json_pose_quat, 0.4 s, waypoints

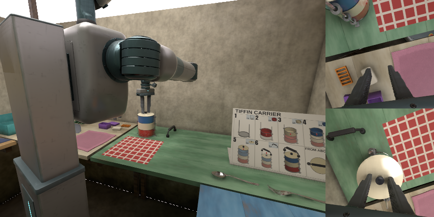R 527 156 181, 0 0 -100, -98 19 0, 40. L 422 350 127, 0 0 -100, -98 -20 0, 42. Base. Camera -256 -551 437, 80 57 -22, 58 -81 2
{"right": {"position": [0.527, 0.156, 0.181], "rotation": [0.002, 0.637, -0.771, 0.001], "gripper": 0.040}, "left": {"position": [0.422, 0.350, 0.127], "rotation": [0.001, 0.774, -0.633, 0.000], "gripper": 0.042}, "base": [0.000, 0.000, 0.000]}

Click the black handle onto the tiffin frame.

{"right": {"position": [0.527, 0.156, 0.193]}}
